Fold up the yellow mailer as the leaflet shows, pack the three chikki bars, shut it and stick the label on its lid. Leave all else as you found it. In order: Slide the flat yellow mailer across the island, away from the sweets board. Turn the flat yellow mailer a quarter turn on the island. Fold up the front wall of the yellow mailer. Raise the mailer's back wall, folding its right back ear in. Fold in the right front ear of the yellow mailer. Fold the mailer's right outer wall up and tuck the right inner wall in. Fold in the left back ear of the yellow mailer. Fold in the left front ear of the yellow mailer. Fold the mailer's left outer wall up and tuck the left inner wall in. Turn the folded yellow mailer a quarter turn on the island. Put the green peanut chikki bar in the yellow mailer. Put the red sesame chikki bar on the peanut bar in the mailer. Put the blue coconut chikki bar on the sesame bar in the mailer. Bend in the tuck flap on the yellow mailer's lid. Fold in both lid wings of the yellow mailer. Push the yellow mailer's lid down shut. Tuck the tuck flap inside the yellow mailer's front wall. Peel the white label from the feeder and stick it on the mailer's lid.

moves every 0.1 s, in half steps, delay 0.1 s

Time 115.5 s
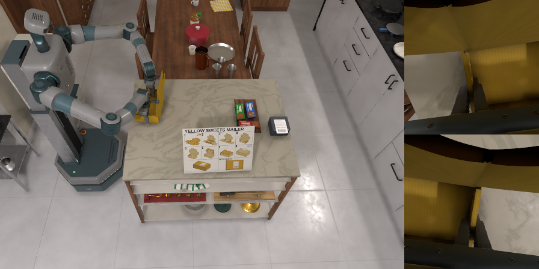C555 R419905563500600500493500400009e390813487 L424904622501600500492500400010e382819694

L497512503
L494502502
L494500502501500502500
hold
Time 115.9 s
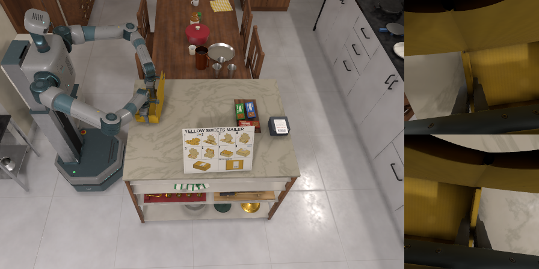C555 R419905563500600500493500400009e389813487 L424905622501600500492500400009e382820694

hold
hold
R491494499500502500521 L496496501501502502521
R487484498 L496486501
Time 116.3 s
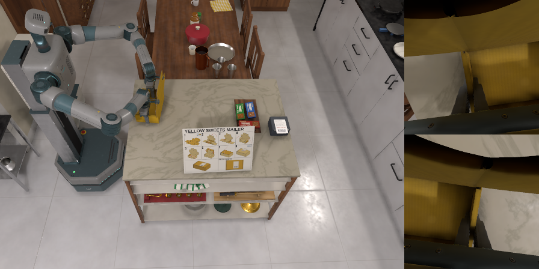C555 R420905563500600500493500400009e389813487 L424905621501600500492500400009e382820695

R487448500500502500500 L496448501
R492410500 L497408499
R496382501e500432494 L498380501e505462503
R496376501 L496376499e506430505
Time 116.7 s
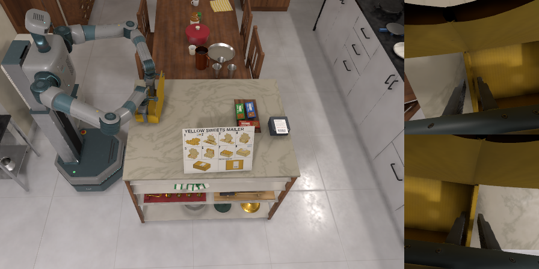C555 R418896563500600500492500400030e389809485 L424896622501600500492500400030e383816695

R496408501 L496408501e505442503
R498446501500500500470 L498446501500500500470
R497482499 L497484499
R500502500 L500500500
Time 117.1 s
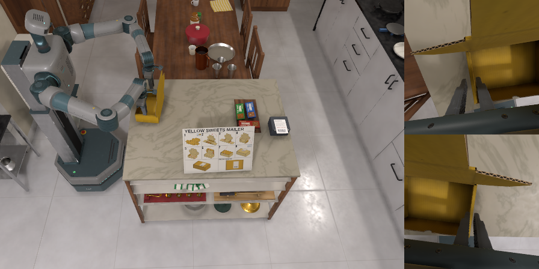C555 R418882563500600500492500400000e389799484 L423882622501600500492500400007e383807697

R498514501 L498512501
R498522501 L498522501
R496526501 L496528499
R498530501 L497530499
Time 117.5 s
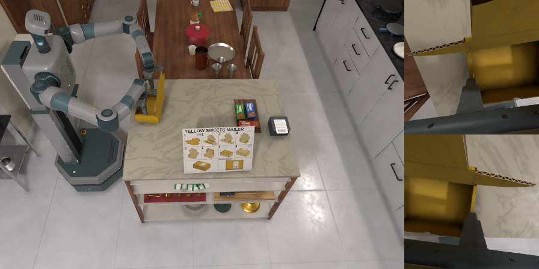C555 R418884563500600500492500400000e389800484 L423884622500600500492500400000e383808697

R498530501 L497530499
R497526499 L498526501
R497526499 L499526503
R499522498 L499522503501500502500
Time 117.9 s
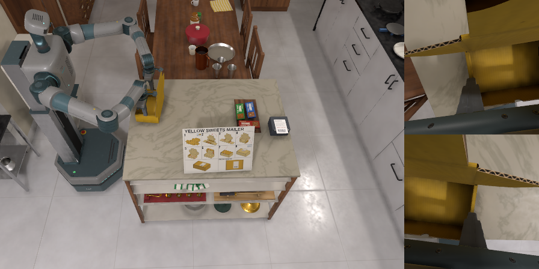C555 R418887563501600501492501400000e389802484 L423887621501600500492500400000e383810696

R499500498499500503500 L499500503
R499478498e503482501 L499478503
R497474499 L499474503
R497474499 L498474501
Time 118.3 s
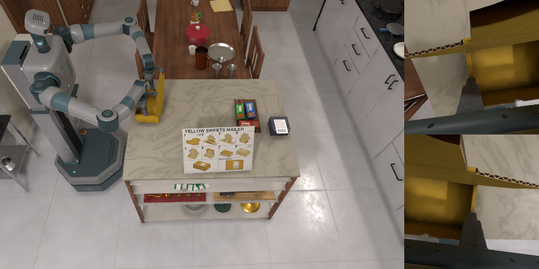C555 R418887563500600500492500400000e389802485 L423887622500600500491500400000e383810696

hold
hold
hold
hold
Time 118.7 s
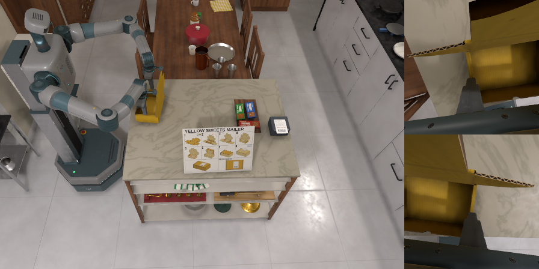C555 R418883563500600500492500400000e389800484 L423883622500600500492500400000e383807696

hold
hold
R496498501 L496498501
hold
hold
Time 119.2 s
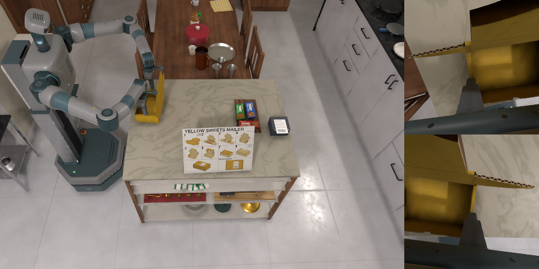C555 R418884563500600500492500400000e389800484 L423884622500600500492500400000e383807696

hold
R475496501500516500532 L469478520
R455494504500532500500 L439456538
R437492505500544500500 L415442558500498500500
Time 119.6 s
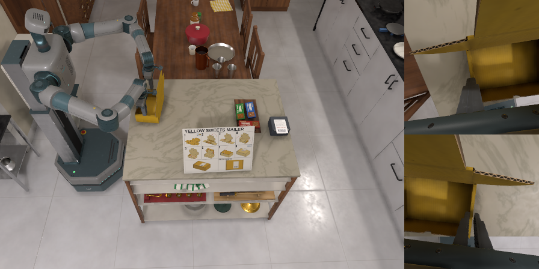C555 R417884563500600500487500401027e389800484 L421882623500600500492500400000e383807697

R433494506500552500500 L404444568500494500500
R451496503500578500500 L404452574501492502500
R473500502500606500500e500502500 L405460578501490502500e462488552
R490500501500628500500 L406466582501490502500e431482589
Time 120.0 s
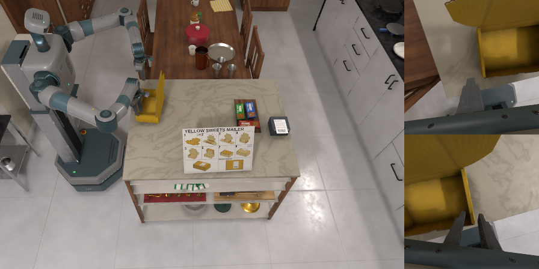C555 R407883564500600500454500411032e388800482 L406873634501600500495500400000e375802711

R496500499500638500500 L405466584501490502500e423480589
R496496501500640500500 L404464587498490501500e413476590
R496498499500642500500 L400466584501490502500
R497498499500642500500 L402464583501490502500
